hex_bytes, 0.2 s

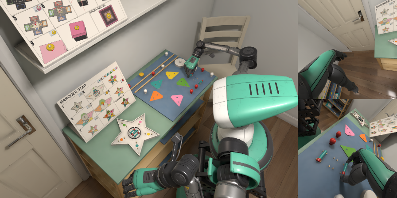R 297 1127 1125, 0 100 0, -66 0 -75, 25, tips 15 18 124, 15 74 125, 6 44 71, -10 40 63, -21 39 57. L -13 731 225, 0 100 0, 100 0 -7, 96, tips 15 12 123, 21 -106 124, 4 -106 125, -13 -107 122, -28 -104 102. Base. Camera 1158, 0 78 62, 100 0 0

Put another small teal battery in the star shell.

8088596E0800800800E3C7FC80D7FF8017F48018008017DC8017FE7DC80B8017F1800800800800800800000800800800800800800800800800800800800800800800800800800
